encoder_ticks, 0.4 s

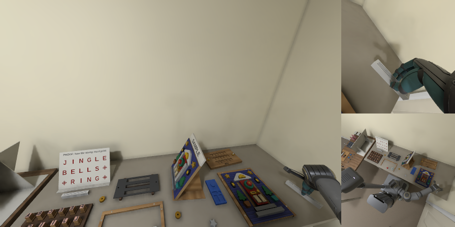R joints -71 -62 -103 74 -86 59 47, 270 -552 80, 0 0 -100, 20 -98 0, 9, tips 13 29 104, 20 51 104, 6 50 105. Torso joints 415. Base. Camera 30 142 643, 91 -15 -39, -17 -99 0
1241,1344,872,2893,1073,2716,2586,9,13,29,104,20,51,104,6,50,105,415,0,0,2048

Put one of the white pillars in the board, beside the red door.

1337,1269,999,2964,1195,2686,2187,0,14,45,97,19,43,102,5,41,101,414,0,0,2048
